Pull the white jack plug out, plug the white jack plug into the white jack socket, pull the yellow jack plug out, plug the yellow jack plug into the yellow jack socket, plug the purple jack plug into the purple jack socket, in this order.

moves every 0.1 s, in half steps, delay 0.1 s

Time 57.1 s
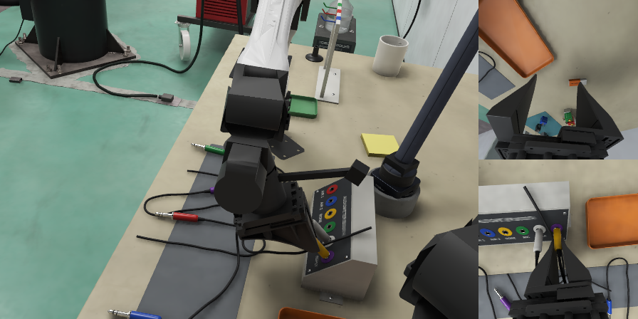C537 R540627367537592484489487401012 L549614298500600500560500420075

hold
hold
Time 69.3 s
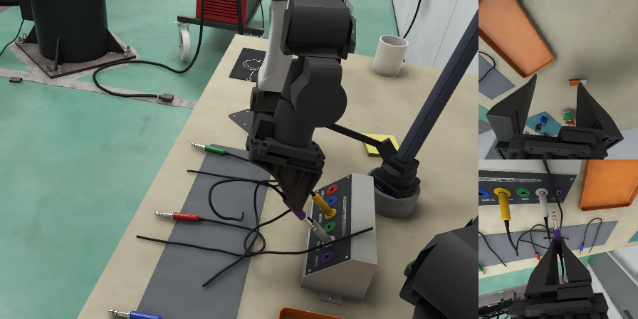C537 R531613372478594473502473404012 L549614298500600500560500420075

R509522494
R507512497
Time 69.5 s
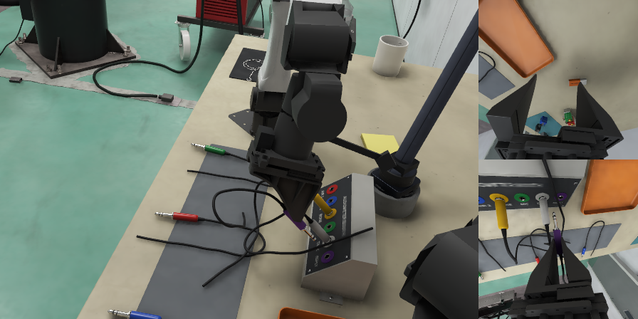C537 R532617372478594473502473404012 L549614298500600500560500420075

hold
hold
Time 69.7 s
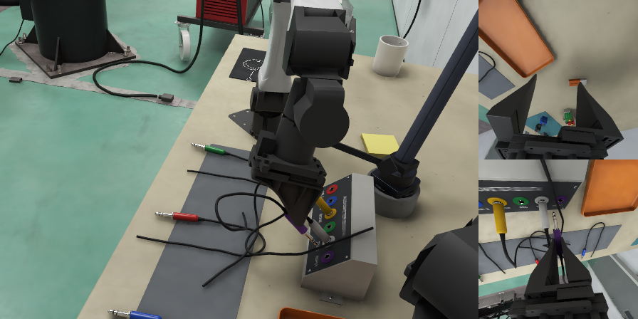C537 R532618371478594473502472404012 L549614298500600500560500420075

R502502501
hold
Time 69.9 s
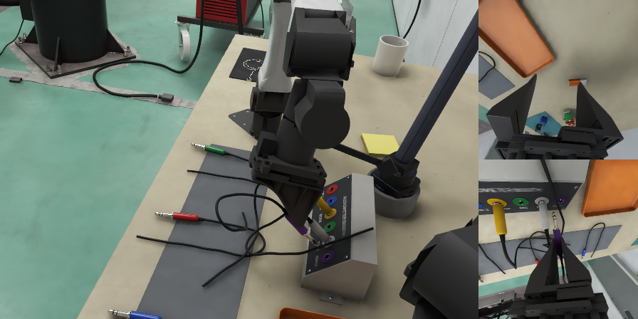C537 R532618371478594473502472404012 L549614298500600500560500420075

hold
hold
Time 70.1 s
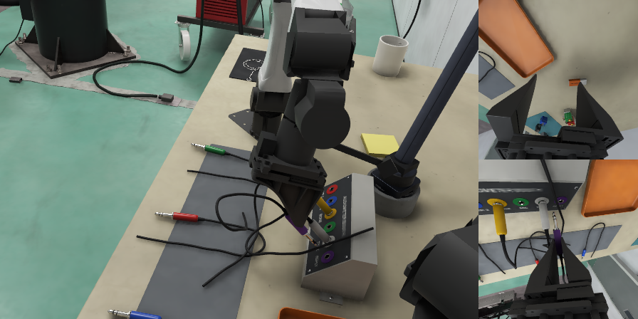C537 R533618371478594473502472404012 L549614298500600500560500420075

R510504492501500503500
R517506482
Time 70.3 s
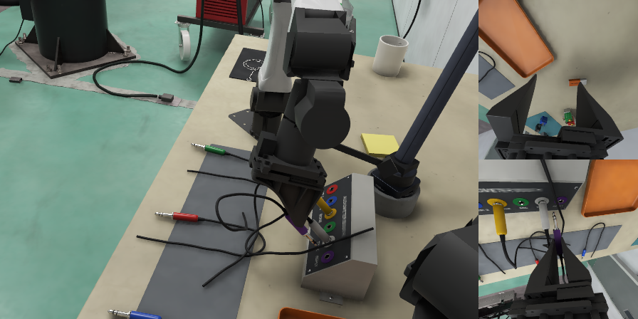C537 R533618371478594473502472404012 L549614298500600500560500420075

R517498468
R512486457
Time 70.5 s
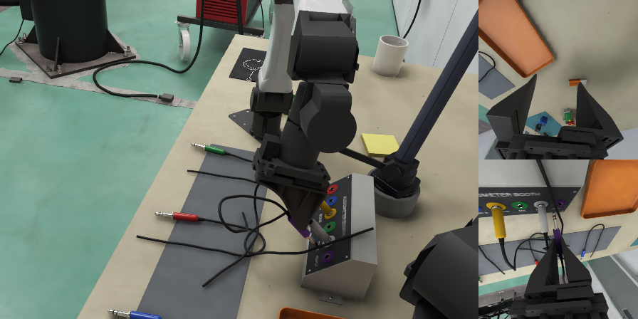C537 R534618370477593473502473404012 L549614298500600500560500420075

R509480444
R509480434
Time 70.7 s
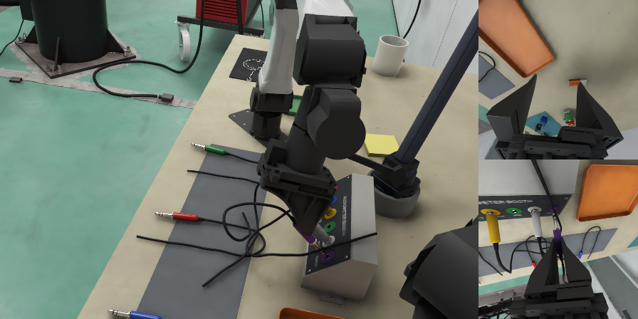C537 R535618367477593473502473404012 L549614298500600500560500420075

R505482428
R498486438499502502500
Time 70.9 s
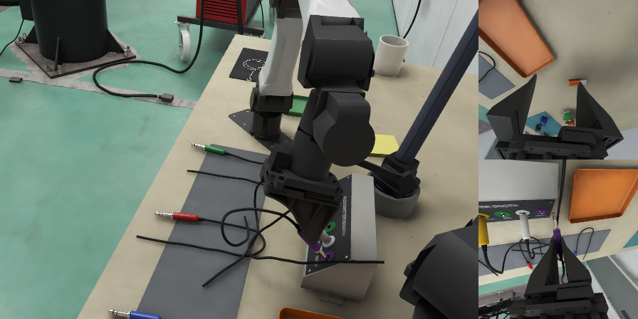C537 R536616360477593473502472404012 L549614298500600500560500420075

R488492482
R480500530
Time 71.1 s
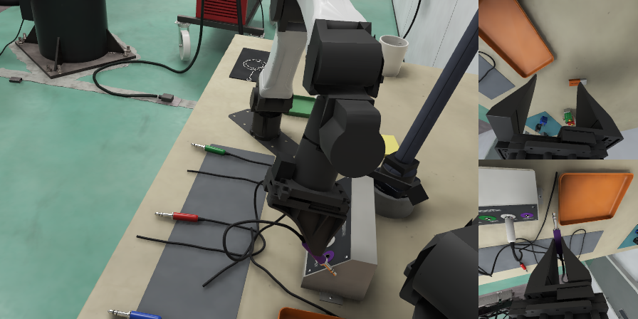C537 R536614355477593473502472404012 L549614298500600500560500420075

R481510564
R487514573500500500500
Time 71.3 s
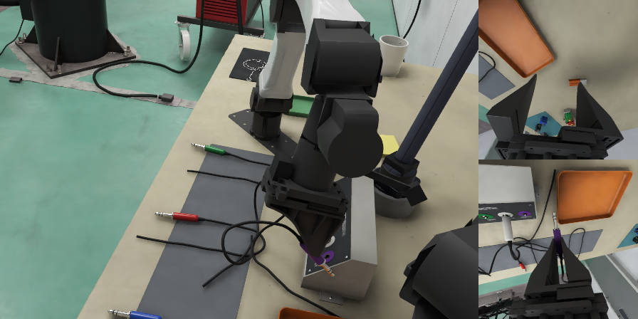C537 R535614354476593472501472404012 L549614298500600500560500420075

R494512559
R500508536
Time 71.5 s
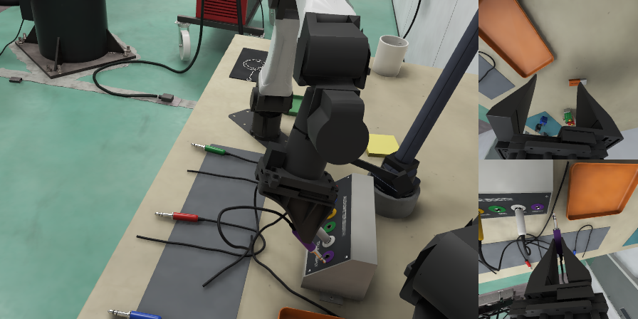C537 R533615361476593473501472404012 L549614298500600500560500420075

R502504516
hold
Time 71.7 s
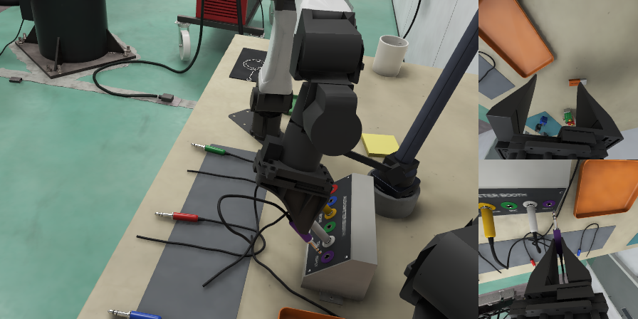C537 R533616367476593473501472404012 L549614298500600500560500420075

R502500501
R502498501
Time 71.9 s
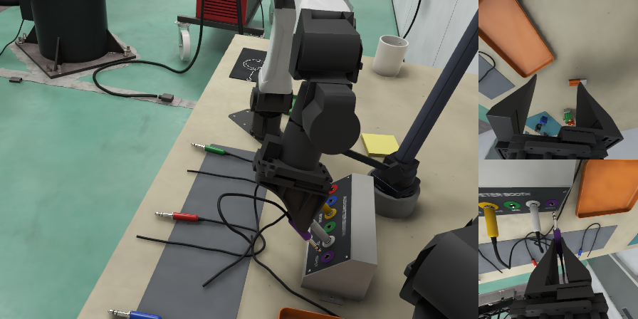C537 R533617367476593473501473404012 L549614298500600500560500420075

hold
hold
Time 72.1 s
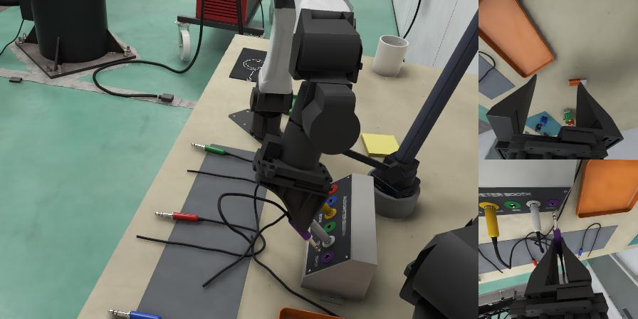C537 R533616368476593473502473404012 L549614298500600500560500420075

R507498497
R511498498
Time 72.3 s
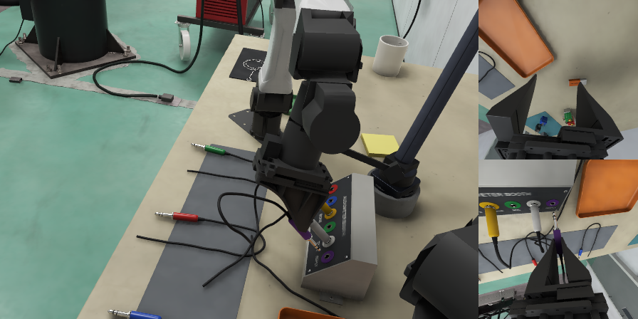C537 R533617368476593473502473404012 L549614298500600500560500420075

R512502496
R509508497
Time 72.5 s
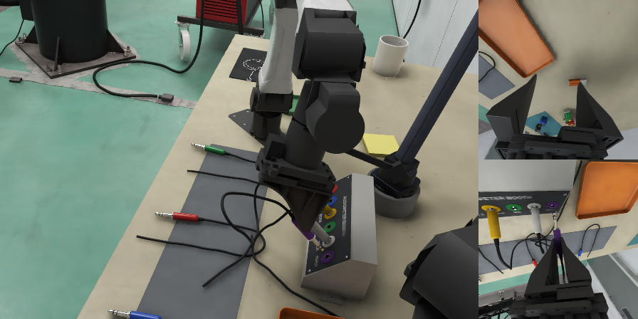C537 R535616367476593473501472404012 L549614298500600500560500420075

R511512495
R512514496
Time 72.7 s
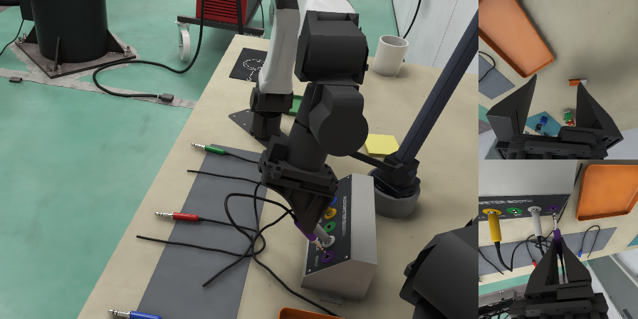C537 R536617367477593473501472404012 L549614298500600500560500420075

R512514496
R511514498
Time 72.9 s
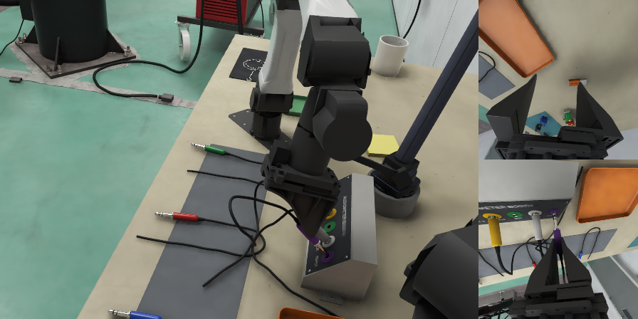C537 R537619367476593473501472404012 L549614298500600500560500420075

R515514496499498497500
R517510497501498496500
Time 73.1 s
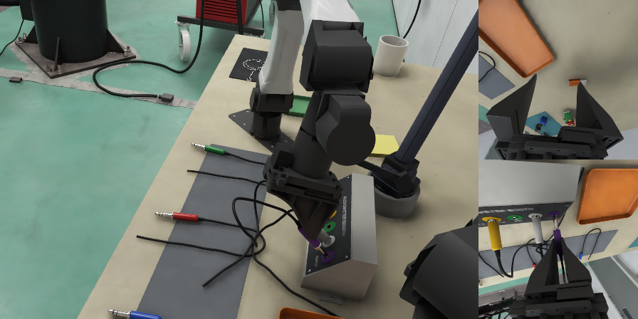C537 R538620367476593473502472404012 L549614298500600500560500420075

R511506498
R508504498
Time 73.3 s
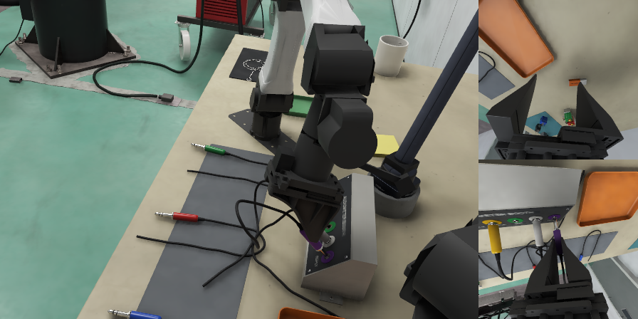C537 R538621366477593473502473404012 L549614298500600500560500420075

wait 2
R522506500501496488500
R538510501502494482500
R557514502505492475500
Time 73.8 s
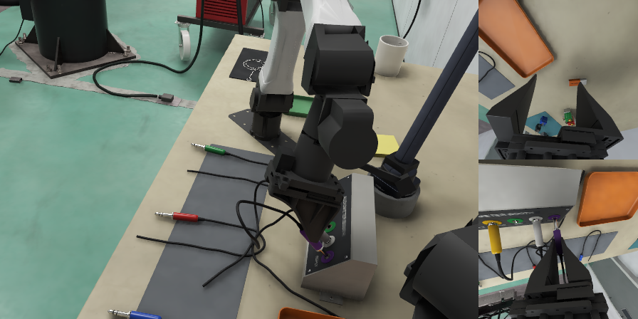C537 R539621366477593473502472404012 L549614298500600500560500420075

R572516505505490467500
R578514507505488465500
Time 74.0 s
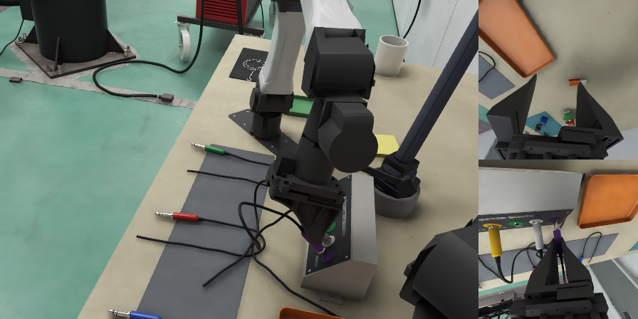C537 R540622366479594473502473404012 L549614298500600500560500420075

R585516507505486465500
R586516505505486465500
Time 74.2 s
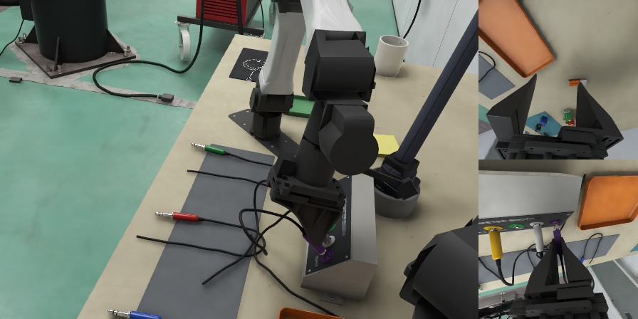C537 R541623366480594473501473404012 L549614298500600500560500420075

R583514506
R579510508
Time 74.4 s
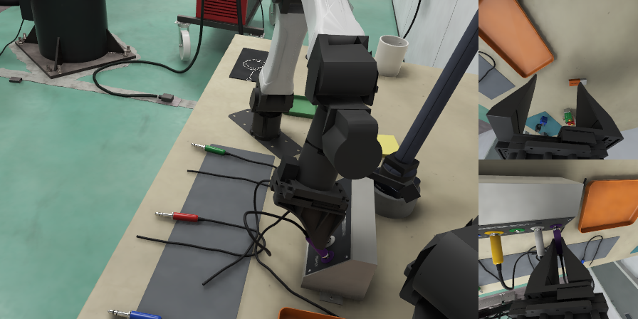C537 R543624366480594473502473404012 L549614298500600500560500420075

R575508507
R551506503504492473500
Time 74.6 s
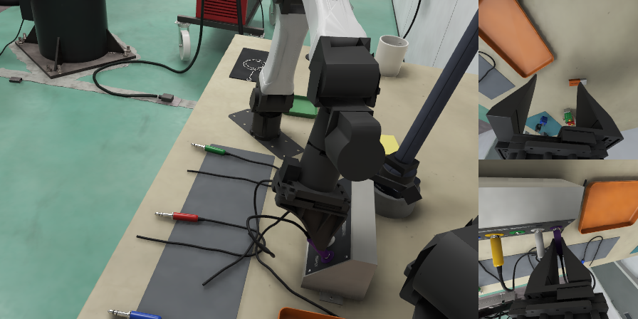C537 R543624366479594473502473404012 L549614298500600500560500420075

R524502500502496487500
R504498498501500496500
R491494496498502503500
R491494496498502503500
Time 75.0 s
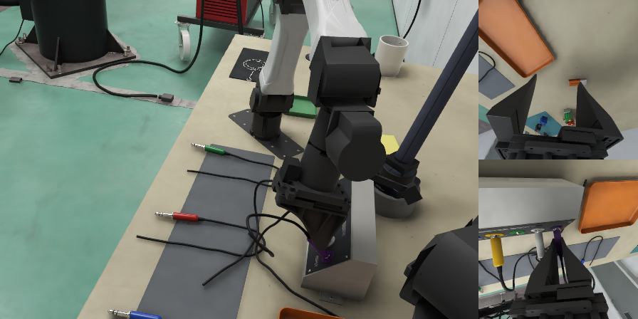C537 R541624366477594473501473404012 L549614298500600500560500420075

hold
R497496498
hold
R497496498499500502514
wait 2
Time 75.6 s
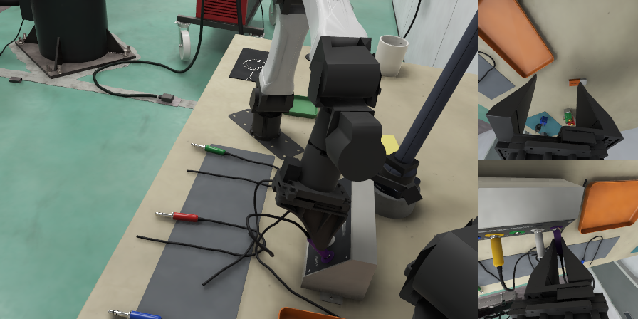C537 R541624366477594473501473404018 L549614298500600500560500420075

hold
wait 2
R498494499
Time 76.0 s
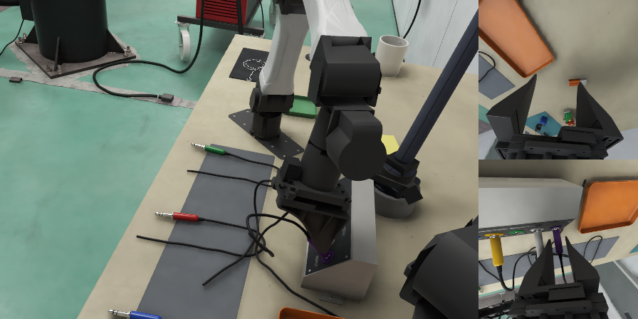C537 R541623366477594473501472404026 L549614298500600500560500420075

R507478505
R511456512499498502500
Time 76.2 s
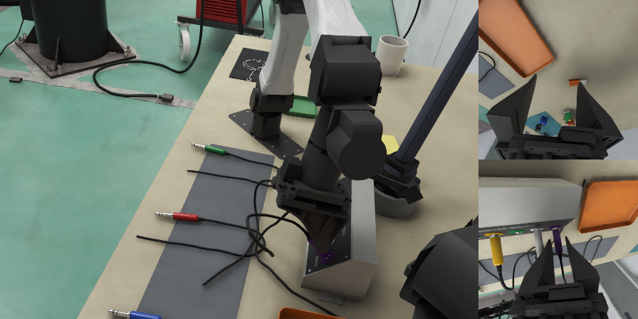C537 R541623366477594473501472404026 L549614298500600500560500420075

R513438516
R510426517
